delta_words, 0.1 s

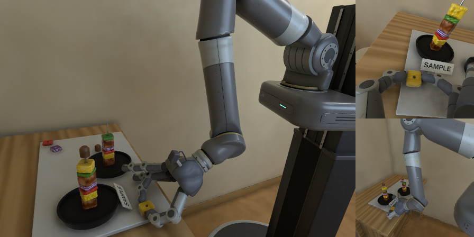R -58 415 453, -75 57 -33, -50 -16 85, 33, tips 0 -30 158, 30 124 158, 0 26 160, -30 124 157. Base. Camera 443, 2 35 94, 100 -7 0

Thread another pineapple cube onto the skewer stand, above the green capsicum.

R right 0 close 1t500501500i500500500m500499499r500499501 B500500500
